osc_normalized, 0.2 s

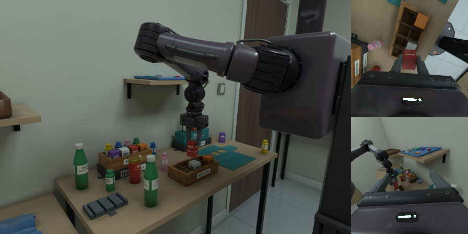R 415 -302 443, 48 87 -7, 87 -49 -9, 110. L 408 94 167, 1 -5 -100, -96 -28 1, 36. Base. Camera -181 748 458, 72 -66 -20, -67 -74 3

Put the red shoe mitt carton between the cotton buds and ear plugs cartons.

[0.000, 0.000, 0.000, 0.000, 0.000, 0.000, -1.00, -0.007, -0.188, -0.016, 0.010, 0.004, -0.197, 0.39, 0.000, 0.000, 0.000]
